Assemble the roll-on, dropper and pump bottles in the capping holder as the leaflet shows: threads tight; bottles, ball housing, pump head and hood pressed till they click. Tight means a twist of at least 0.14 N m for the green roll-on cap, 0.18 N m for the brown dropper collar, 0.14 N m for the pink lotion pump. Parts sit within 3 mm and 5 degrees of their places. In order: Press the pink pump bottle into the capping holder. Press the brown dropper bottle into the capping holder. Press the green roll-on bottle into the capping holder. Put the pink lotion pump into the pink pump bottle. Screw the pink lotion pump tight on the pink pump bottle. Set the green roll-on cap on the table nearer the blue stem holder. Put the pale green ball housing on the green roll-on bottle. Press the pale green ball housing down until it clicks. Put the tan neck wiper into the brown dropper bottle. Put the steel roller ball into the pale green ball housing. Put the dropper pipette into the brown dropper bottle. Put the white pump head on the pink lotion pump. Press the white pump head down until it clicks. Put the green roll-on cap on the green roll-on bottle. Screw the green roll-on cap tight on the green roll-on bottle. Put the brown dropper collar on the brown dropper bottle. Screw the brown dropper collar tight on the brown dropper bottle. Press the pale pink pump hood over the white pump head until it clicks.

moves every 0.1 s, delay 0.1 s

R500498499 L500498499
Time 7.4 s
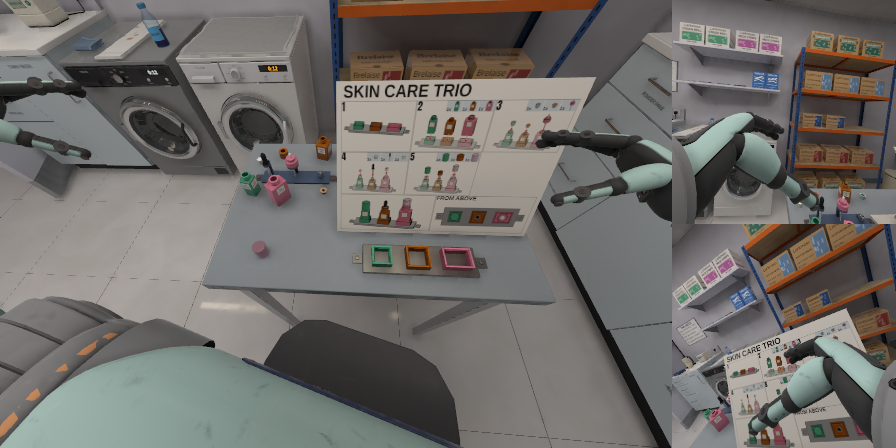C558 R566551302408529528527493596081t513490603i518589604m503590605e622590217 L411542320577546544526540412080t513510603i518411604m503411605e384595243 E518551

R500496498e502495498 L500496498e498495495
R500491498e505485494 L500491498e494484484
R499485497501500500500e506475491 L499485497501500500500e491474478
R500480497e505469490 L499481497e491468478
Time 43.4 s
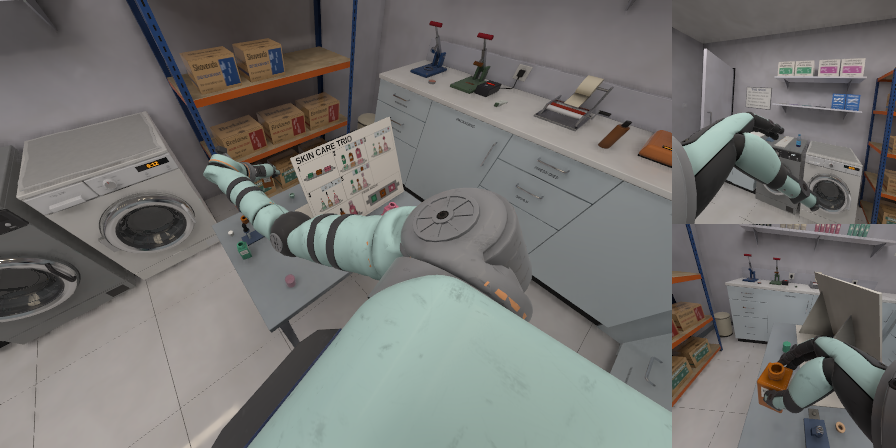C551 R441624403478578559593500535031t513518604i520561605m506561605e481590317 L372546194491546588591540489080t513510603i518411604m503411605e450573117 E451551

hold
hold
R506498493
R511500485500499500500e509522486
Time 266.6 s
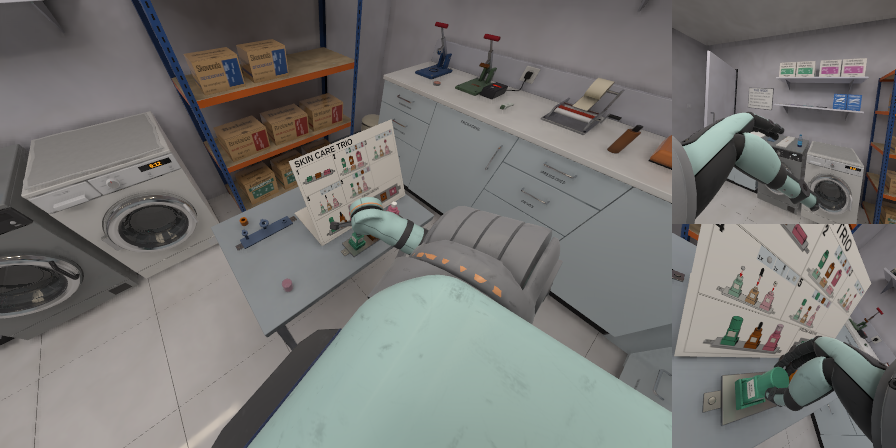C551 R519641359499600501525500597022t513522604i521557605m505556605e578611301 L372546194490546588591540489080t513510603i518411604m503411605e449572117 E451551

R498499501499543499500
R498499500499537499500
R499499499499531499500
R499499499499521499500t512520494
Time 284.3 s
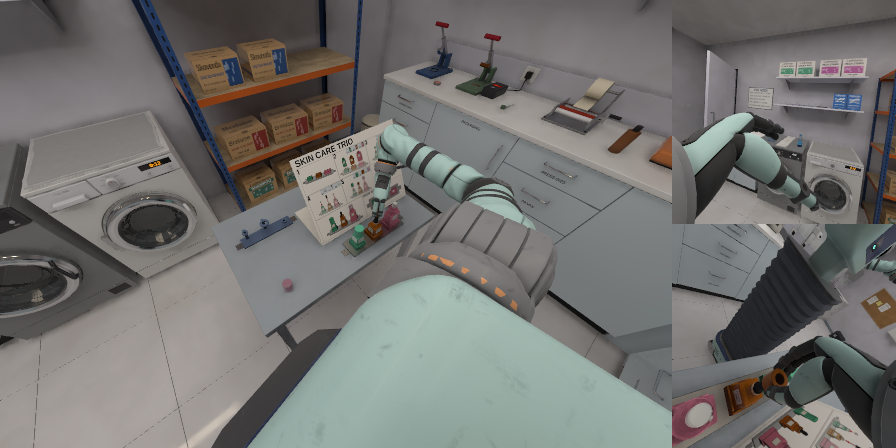C551 R535630370500600500465500406019t513524604i520555606m506556605e579582334 L372546194491546588591540489080t513510603i518411604m503411605e450572116 E451551

hold
R499504499500500499500e496506499
R498508499499500498500e494509499
R498510500500500498500
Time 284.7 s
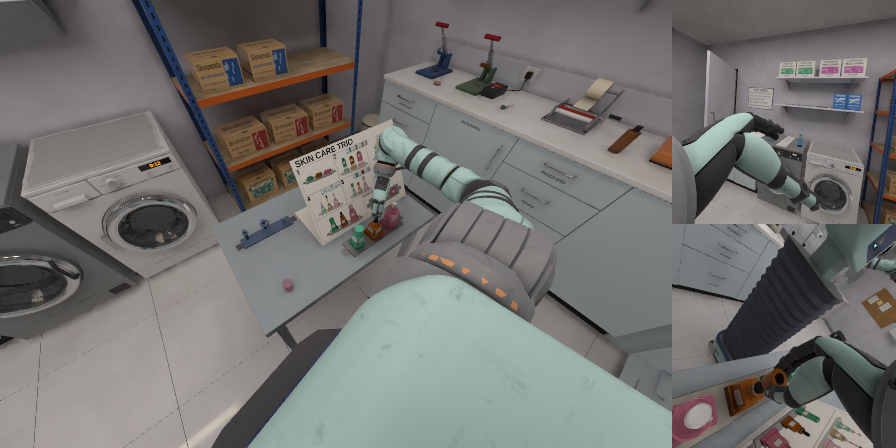C551 R534632370501600500465500406019t514524605i519556606m506555605e579584334 L372546194490546588591540489080t513510603i518411604m503411605e450572116 E451551

R499511500500500499500
R500509500
R500509500
R500508500
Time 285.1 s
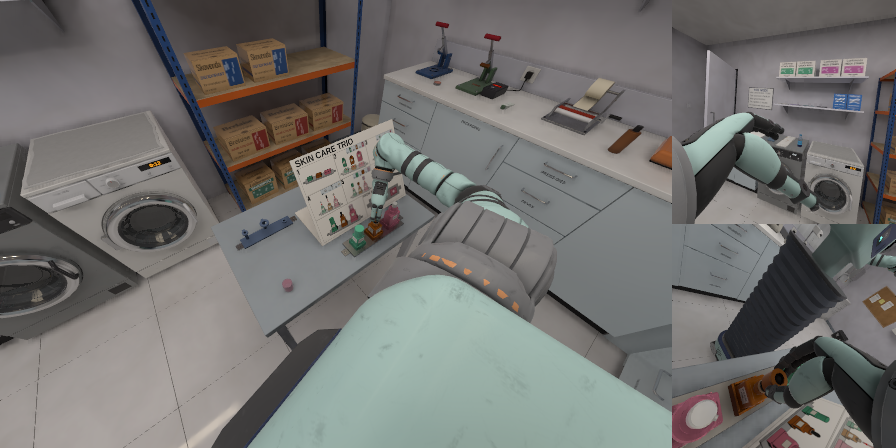C551 R534637370503600499465500406019t514524605i519556606m506555605e577587334 L372546194491546588591540489080t513510603i518411604m503411605e450572116 E451551

R500507500
R499506500t501521493i499488496m499492497
R499504500
R500503500
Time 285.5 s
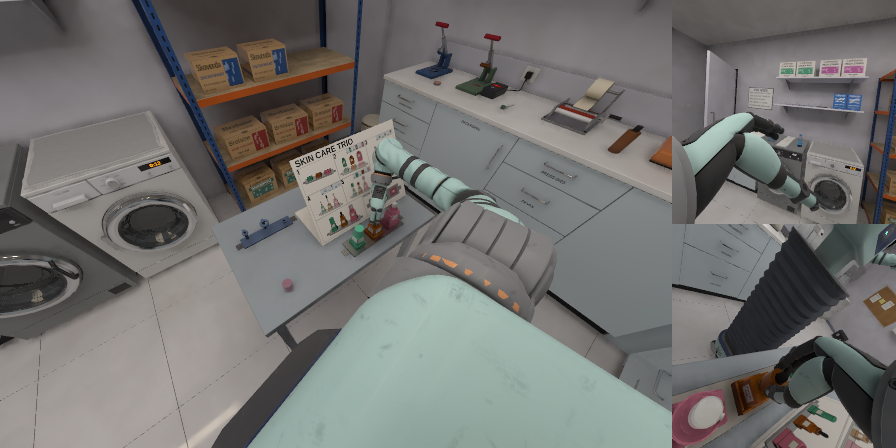C551 R534640370502600499465500406019t514524605i519556606m506555605e575589333 L372546194491546588591540489080t513510603i518411604m503411605e450572116 E451551

R500502500
R501503500501500501500
R501504500501502503500
R501504500500514502500
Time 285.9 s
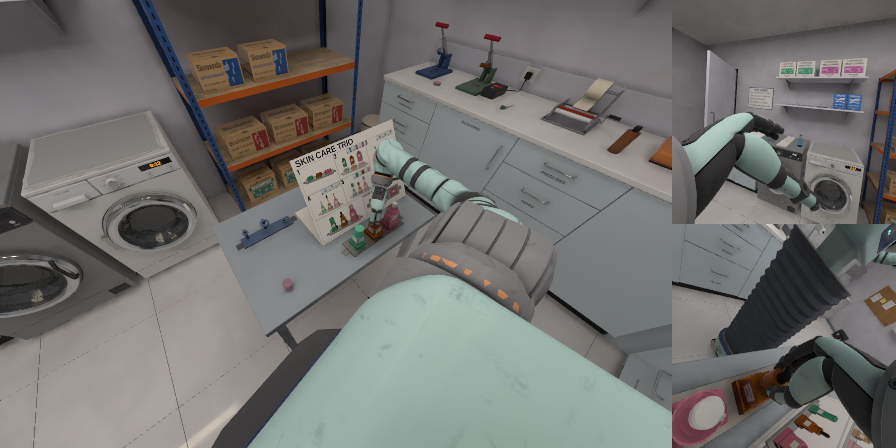C551 R534641370501600500465501406019t513524604i520556605m505556605e575590333 L372546194491546588591540489080t513510603i518411604m503411605e450572117 E451551

R501503501500528501500
R501503501500540500500e512517474
R501503500499548500500
R500502500499552501500e513522460
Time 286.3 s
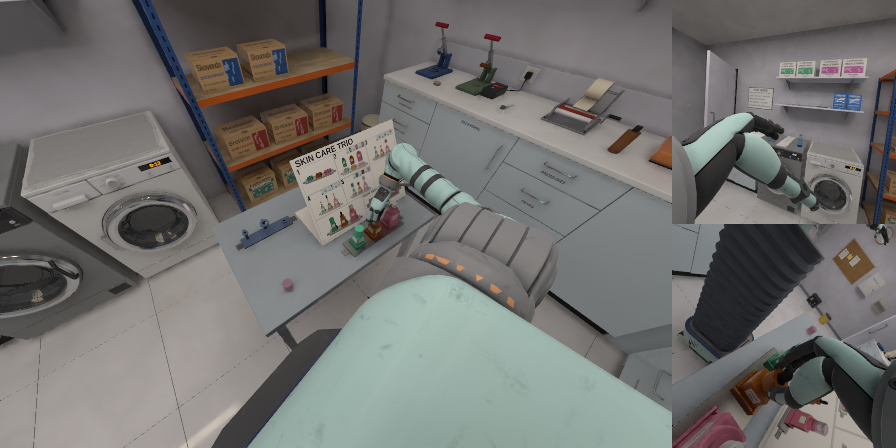C551 R535642370501600501433501426019t511524604i520555605m505555605e579595325 L372546194491546588591540489080t513510603i518411604m503411605e450572117 E451551

R499501499500553500500
R499501499500553500500e507522454
R499501500500553500500
R500501500500553500500e495522455
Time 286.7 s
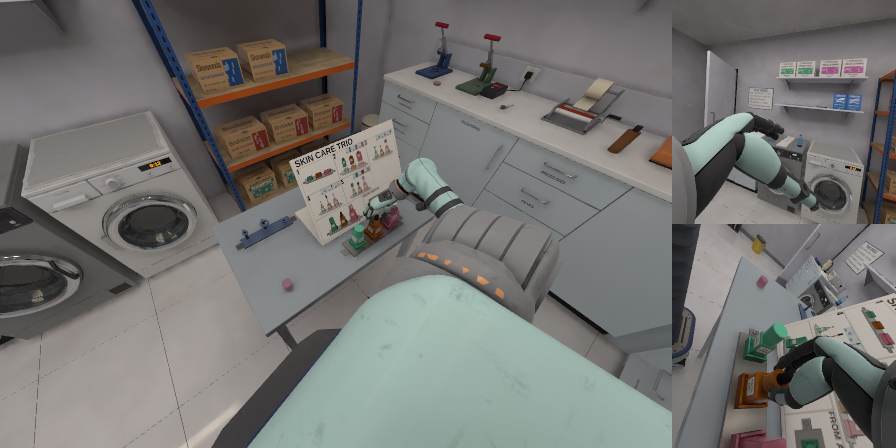C551 R535642370501600500400501505019t511524604i520555605m505555605e584603308 L372546194490546588591540489080t513510603i518411604m503411605e449572117 E451551

R500501500501553500500
R499501500501553500500t506521493e479524461
R499501500500553501500
R499501500500553501500e457527472
